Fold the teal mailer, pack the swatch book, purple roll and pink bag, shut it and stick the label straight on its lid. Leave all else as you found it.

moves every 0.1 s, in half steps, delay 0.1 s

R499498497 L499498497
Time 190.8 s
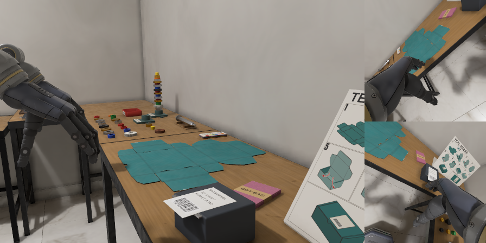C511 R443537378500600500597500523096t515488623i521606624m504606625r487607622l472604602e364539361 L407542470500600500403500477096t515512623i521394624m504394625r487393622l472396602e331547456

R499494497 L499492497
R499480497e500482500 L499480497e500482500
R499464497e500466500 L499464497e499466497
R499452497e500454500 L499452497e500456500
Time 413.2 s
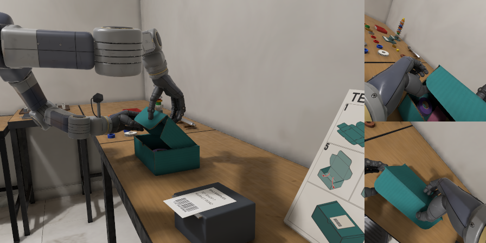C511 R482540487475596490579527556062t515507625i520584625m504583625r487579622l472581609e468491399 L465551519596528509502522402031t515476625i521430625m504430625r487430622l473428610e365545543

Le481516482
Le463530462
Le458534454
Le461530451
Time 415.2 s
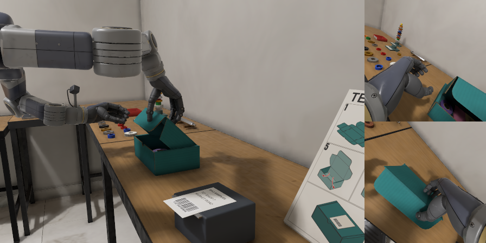C511 R481542487481598492580521556062t515506624i521584625m503583625r487579622l472581609e468491397 L444546528591542499486529405044t515483625i521423625m504423626r487423622l472421610e337533551

R488516493506500483500 L506470517524536539500
R488518493506500483500 L509472516523536541500
R489514494505500487500m501500500 L509472516523534541500
L507472515524534539500e536324541
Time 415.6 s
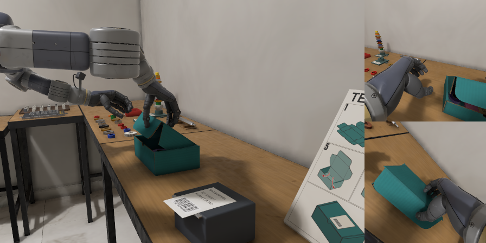C511 R479545486493600496582508557062t515506624i521584625m503583625r487579622l472581609e468492393 L444541532572569486452535420045t515483625i521423625m504423626r487423622l472421610e335509565

L507474515523534541500e533324519
L509474516523534541500e530342494
L507478511517526528500e520392486
R498500499 Le510454491
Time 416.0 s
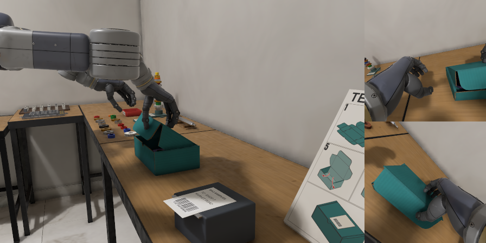C511 R479545485494600497582507556063t515506624i521584625m504584625r487579622l472581609e468493393 L446536535544588485424528442045t515483625i521423625m504423626r487423622l472421610e341473569

L497498501501502503500e503492499
Le502502501
hold
hold
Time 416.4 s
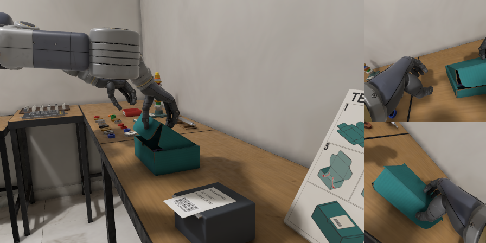C511 R479545486494600497582507557063t515506624i521584625m504584625r487579622l472581609e468493393 L445535536541590485421527444045t515483625i521423625m504423626r487423622l472421610e342467568

R499500497502498501500 L499498497
R498502499t500501500
R500504500502496501500t500499500
R499506502t500498500i500502500m500502500r500502500l500502500
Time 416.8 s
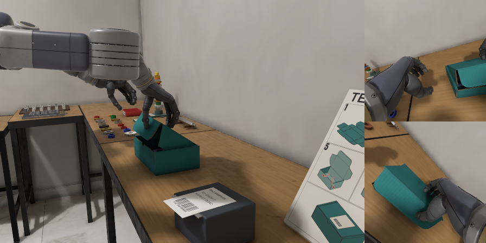C511 R479545486494600497582507557063t515506624i521584625m504583625r487579622l472581609e468493392 L445535535541590485422527444045t515483625i521423625m504423626r487423622l472421610e342467568

R500506500t500497500i500504500m500504500r500504500l500504500
R500506500t500497500i500505500m500505500r500505500l500505500
R502508501t500493500i500510500m500511500r500513500l500512498
R502506501t500489500i500512500m500513500r500515500l500516496
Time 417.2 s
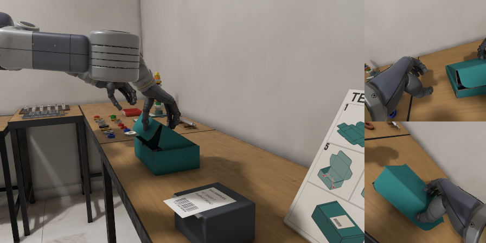C511 R479547486493600498581507558073t515500624i521589625m504588625r487583622l472586609e467494392 L445535536541590485422527444045t515483625i521423625m504423626r487423622l472421610e342467568

R500506500t500490499i500511499m500509500r500513500
R499504502t499494499i500505500r500508500
R501504503i500501500
R504506501i500498500
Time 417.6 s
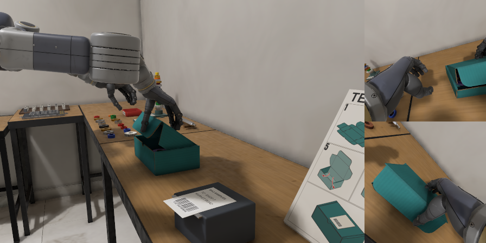C511 R480548487493600498581507558096t515488623i521601625m504599625r487599622l472600605e467495393 L445535536541590485422527444045t515483625i521423625m504423626r487423622l472421610e342467568

R506508500501500498500t500501500i500498500r500498500
R508510501501500496500t500508502i499496501m500498500r500495500l500496502
R508512501501500496500
R508512501501500496500t500511503i500494501m500495500r500494500l500494503
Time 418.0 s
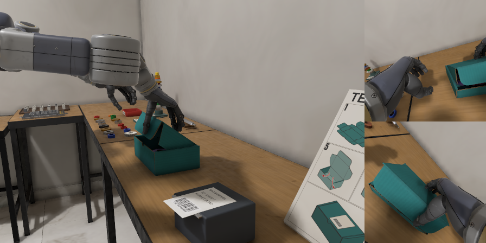C511 R481550488495600498581505558096t515488623i521599625m504599625r487598622l472599605e467496394 L445535536541590485422527444045t515483625i521423625m504423626r487423622l472421610e342467568

R508512501501500496500t501508502r500495500
Rl500497501
R501506498
Rt501502501i500498500
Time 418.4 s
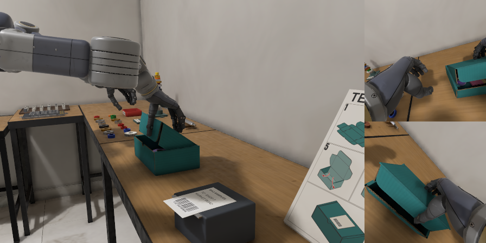C511 R483551488497600499581503559086t514494625i521596626m504594625r487591622l472593608e467497394 L445535535541590485422527444045t515483625i521423625m504423626r487423622l472421610e342467568

Rt501501500i500499500
R499506497500500500500t501500500i500500499m500501500
R497516497503500493500t500501500
R496522494505500487500t500501500m500501500e498510489
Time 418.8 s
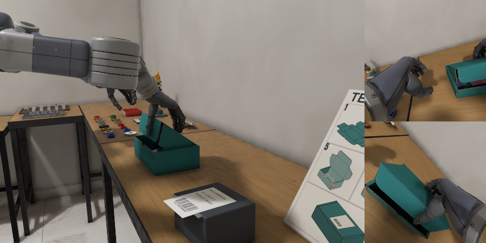C511 R483551488498600500581502559088t515492624i521596625m504594625r487591622l472593608e467497394 L445535535541590485422527444045t515483625i521423625m504423626r487423622l472421610e342467568

R496518494504500491500t499501501i500500501e498508493
Re500504496
hold
hold
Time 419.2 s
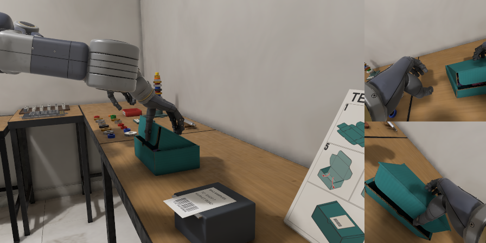C511 R482554488505600503581494559092t515490623i521598625m504596625r487591622l472593608e467498392 L445535535542590485422527444045t515483625i521423625m504423626r487423622l472421610e342467568

R495510492i500499500
R492512488498500506500
R492510486494500515500
R494506487489500524500t499502501
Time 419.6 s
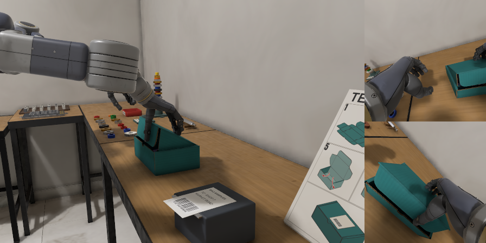C511 R481554487503600503581496559095t515490623i521600625m504600625r487591622l472593608e467499392 L445535536541590485422527444045t515483625i521423625m504423626r487423622l472421610e342467568

R494506487486500527500t500502501
R492512486487500527500
R492522486489502524500t500506502i500493502
R490530488489502517500t499510503i500490502m499490502e500504511
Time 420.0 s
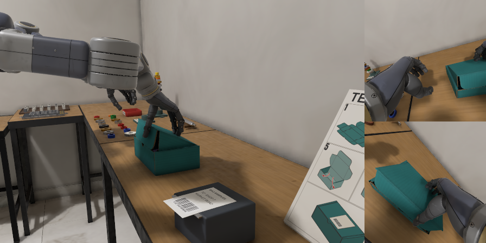C511 R481553487489599497580510559096t516489624i521603624m505604624r487593622l472593608e467497393 L445535536542590485422527444045t515483625i521423625m504423626r487423622l472421610e342467568

R490532488491500514500t499515503i499487502m499488502e500504511
hold
Rt499510502i500489502m499488502
Rt499507501i500490502m499489502
Rt499503501i500492502m499490502
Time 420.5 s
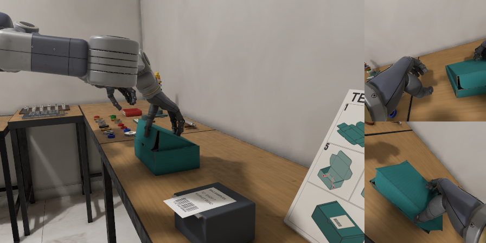C511 R481552487489599497580511559094t516494625i521602624m505604623r487593621l472593608e467496393 L445535535542590485422527444045t515483625i521423625m504423626r487423622l472421610e343467568

R493524491494500511500t499502501
R494514493495500507500t499502501i500493502m499491502
R496504494498500506500
R497498497499500502500t499507502i500492502m499491502
R500498500501500496500t499511503i500491502m500491501
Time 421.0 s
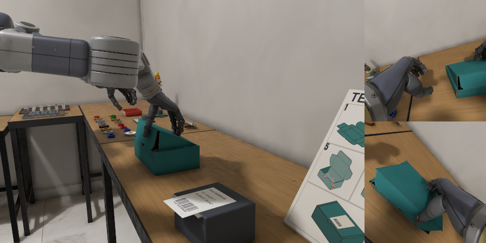C511 R481552487489599498580510559096t516490624i521601625m504602624r487592622l472593608e467497392 L445536536541590485422527444045t515483625i521423625m504423626r487423622l472421610e342467568

R502500501501500492500m500492501
R503502503502502490500m500495500
R503504503502502490500t500506501i500497500m500498500
R501504503500500494500t500503501i500499500
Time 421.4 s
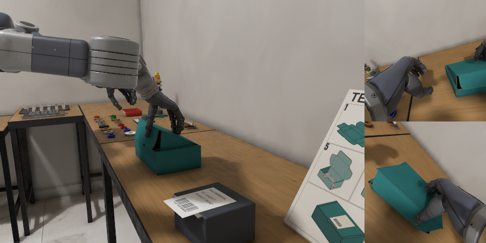C511 R482552487496600500581504559086t515494625i521595626m504594625r487591622l472593608e467497392 L445535535542590485422527444045t515483625i521423625m504423626r487423622l472421610e342467568

Rt500501500m500501500
Rt500501500i500501500
Rt500501500
Rt501500500
